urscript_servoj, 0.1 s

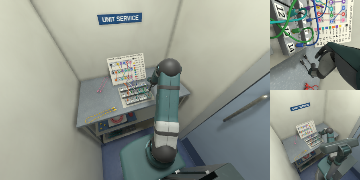R joints 23 38 106 -13 -50, 636 -265 73, 14 -57 -81, 97 25 0, 12, tips 17 28 107, 17 66 108, 6 44 74. Torso joints 639. Base. Head -19 47. Camera 16 147 740, 65 -22 -73, -32 -95 0
servoj([0.4057, 0.6651, 1.8479, -0.2350, -0.8749])
rq_move(224)
set_thumb([0.017, 0.028, 0.107])
set_index([0.017, 0.066, 0.108])
set_middle([0.006, 0.044, 0.074])
set_torso([0.639])
set_base([0.000, 0.000, 0.0000])
set_head([-0.3274, 0.8204])

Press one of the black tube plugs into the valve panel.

servoj([0.4048, 0.6648, 1.8485, -0.2362, -0.8735])
set_index([0.017, 0.066, 0.107])
set_base([0.000, 0.000, -0.0001])
